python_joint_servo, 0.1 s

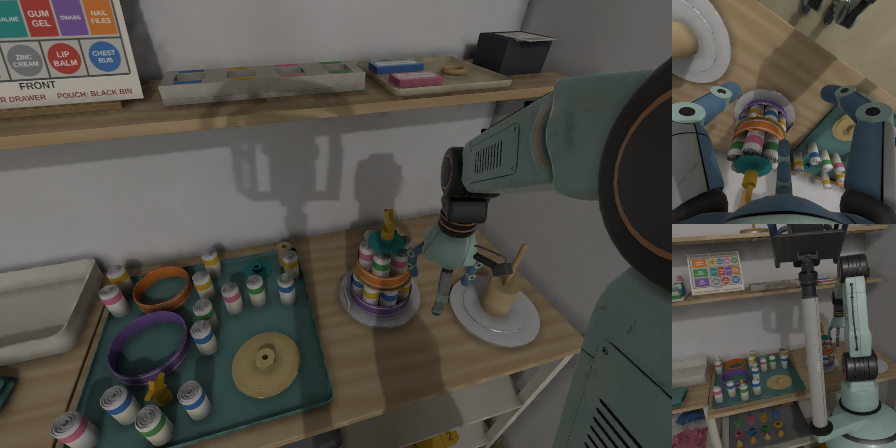R joints 24 3 116 3 54 -108, 351 -155 252, 0 -1 -100, 14 99 -1, 96, tips 0 -61 147, 47 27 147, -47 27 147. Torso joints 287. Base. Camera 51 178 730, 72 -29 -63, -37 -93 0
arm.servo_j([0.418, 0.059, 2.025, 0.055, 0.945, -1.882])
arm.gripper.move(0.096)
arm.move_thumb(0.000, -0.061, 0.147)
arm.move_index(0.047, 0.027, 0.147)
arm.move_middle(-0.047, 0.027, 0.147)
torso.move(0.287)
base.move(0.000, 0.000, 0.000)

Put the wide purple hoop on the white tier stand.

arm.servo_j([0.253, 0.076, 2.043, 0.043, 0.902, -1.644])
arm.gripper.move(0.077)
arm.move_thumb(0.000, -0.053, 0.147)
arm.move_index(0.037, 0.021, 0.147)
arm.move_middle(-0.037, 0.021, 0.147)
